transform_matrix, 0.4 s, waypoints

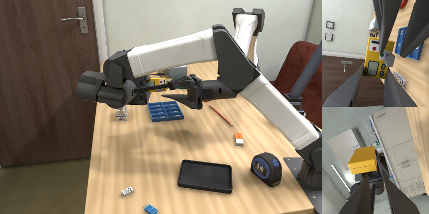R 423 93 161, 99 15 -1, -4 20 -98, 27. L 473 74 169, -10 -97 -23, -2 23 -97, 39. Camera 414 805 450, 3 -90 -43, -100 -3 -1
right matrix: 0.149 -0.041 0.988 0.423 -0.969 0.195 0.154 0.093 -0.199 -0.980 -0.010 0.161; gripper: 0.027
left matrix: -0.995 -0.019 -0.099 0.473 0.092 0.230 -0.969 0.074 0.041 -0.973 -0.227 0.169; gripper: 0.039

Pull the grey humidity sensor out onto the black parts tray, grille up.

right matrix: 0.149 -0.041 0.988 0.432 -0.969 0.195 0.154 0.095 -0.199 -0.980 -0.010 0.160
left matrix: -0.995 -0.019 -0.100 0.473 0.093 0.230 -0.969 0.074 0.041 -0.973 -0.227 0.169; gripper: 0.029
